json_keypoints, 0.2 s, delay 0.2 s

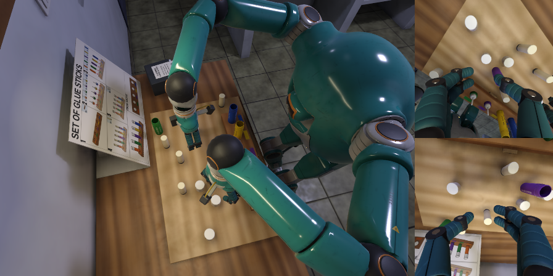R 529 23 135, -1 1 -100, -18 98 2, 35, tips 0 -27 145, 12 25 146, -12 26 147. L 476 213 145, 0 0 -100, 64 -77 0, 35, tips 0 27 145, 12 -26 146, -12 -25 146. Base. Camera 545 392 780, -9 -48 -87, -98 22 -1
{"right": {"points": [530.3, 21.5, 254.7, 534.2, -4.0, 134.3, 524.5, 50.5, 135.2], "thumb": [0.0, -26.9, 145.4], "index": [11.5, 25.3, 146.0], "middle": [-11.5, 25.9, 146.6]}, "left": {"points": [475.7, 212.2, 265.3, 493.8, 191.4, 145.3, 458.3, 233.8, 145.4], "thumb": [0.0, 26.7, 145.2], "index": [11.5, -25.9, 146.0], "middle": [-11.5, -25.4, 146.2]}, "base": [0.0, 0.0, 0.000]}

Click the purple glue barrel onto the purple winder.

{"right": {"points": [603.6, -61.8, 242.2, 607.9, -88.0, 121.9, 598.1, -33.0, 122.6], "thumb": [0.0, -27.5, 145.3], "index": [11.5, 25.9, 146.0], "middle": [-11.5, 26.0, 146.5]}, "left": {"points": [476.1, 150.8, 233.0, 494.4, 129.4, 113.1, 458.7, 172.1, 112.9], "thumb": [0.0, 27.7, 145.1], "index": [11.5, -26.0, 146.0], "middle": [-11.5, -25.5, 146.1]}}
